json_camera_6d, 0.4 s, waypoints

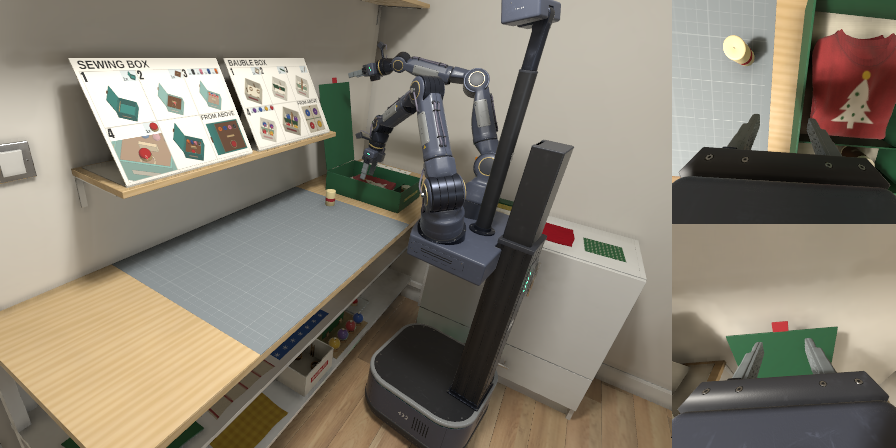R 85 -663 1715, -82 1 57, 53 -33 78, 59. L 135 -215 1659, -25 82 51, 53 -33 78, 68. Base. Camera 684, 9 -89 -45
{"right": {"position": [0.085, -0.663, 1.715], "rotation": [-0.198, -0.943, -0.267, 0.532, -0.332, 0.779], "gripper": 0.059}, "left": {"position": [0.135, -0.215, 1.659], "rotation": [-0.811, -0.465, 0.355, 0.531, -0.330, 0.780], "gripper": 0.068}, "base": [0.000, 0.000, 0.000]}

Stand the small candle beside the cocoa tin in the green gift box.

{"right": {"position": [0.084, -0.663, 1.715], "rotation": [-0.198, -0.943, -0.267, 0.532, -0.332, 0.779], "gripper": 0.059}, "left": {"position": [0.007, -0.174, 1.640], "rotation": [-0.800, -0.498, 0.334, 0.531, -0.329, 0.781], "gripper": 0.071}, "base": [0.000, 0.000, 0.000]}
